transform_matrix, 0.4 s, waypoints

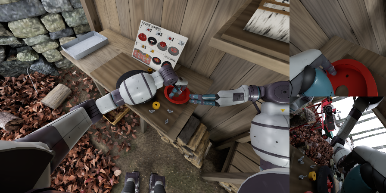R 450 -259 1051, 52 51 -69, -43 85 30, 119, tips 21 -14 152, 30 130 154, 6 130 155. L 592 -180 886, 1 0 -100, -64 77 -1, 71, tips 24 5 154, 22 -119 156, 9 -54 93. Base. Head 5 56. Camera 111 6 1528, 56 5 -83, 9 -100 0
right matrix: -0.740 -0.430 0.518 0.450 -0.141 0.851 0.505 -0.259 -0.658 0.301 -0.690 1.051; gripper: 0.119; thumb: 0.021 -0.014 0.152; index: 0.030 0.130 0.154; middle: 0.006 0.130 0.155
left matrix: -0.770 -0.638 0.011 0.592 -0.638 0.770 -0.002 -0.180 -0.008 -0.009 -1.000 0.886; gripper: 0.071; thumb: 0.024 0.005 0.154; index: 0.022 -0.119 0.156; middle: 0.009 -0.054 0.093
base: 0.000 0.000 0.000
head: 0.086 0.980

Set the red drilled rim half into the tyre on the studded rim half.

right matrix: -0.739 -0.430 0.519 0.450 -0.142 0.852 0.504 -0.259 -0.659 0.299 -0.690 1.051
left matrix: -0.770 -0.638 0.008 0.592 -0.638 0.770 0.001 -0.180 -0.007 -0.004 -1.000 0.886; gripper: 0.112; thumb: 0.022 0.031 0.144; index: 0.021 -0.155 0.139
head: 0.083 0.979
